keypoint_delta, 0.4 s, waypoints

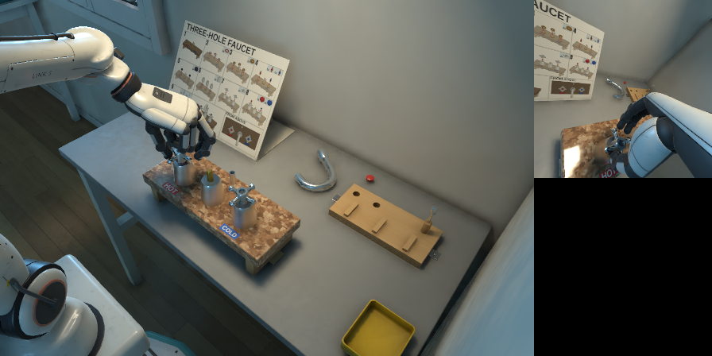R -203 602 709, 0 100 0, 100 0 6, 50, tips 21 31 176, 33 101 177, 10 102 177, -14 58 84, -31 56 77. Base. Camera 777, 0 70 71, 100 1 0

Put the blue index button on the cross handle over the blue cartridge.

R500476500505501500496500500t500502500i500501501m500497501r500500510l501499508 B500500500
